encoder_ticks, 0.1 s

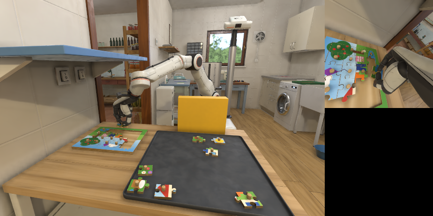R joints 35 35 72 -68 89 71, 522 -504 56, -4 -3 -100, -51 -86 5, 0, tips 24 51 154, 26 79 156, 10 64 89, -14 60 80, -31 59 73. Torso joints 360. Base. Camera 1303 -128 377, -95 -18 -26, -19 98 -1
2451,2447,2871,1280,3057,2856,0,24,51,154,26,79,156,10,64,89,-14,60,80,-31,59,73,360,0,0,2048

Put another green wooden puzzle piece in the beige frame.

2501,2422,2918,1339,2858,2801,0,25,58,152,27,72,153,10,64,89,-14,60,79,-30,59,72,360,0,0,2048
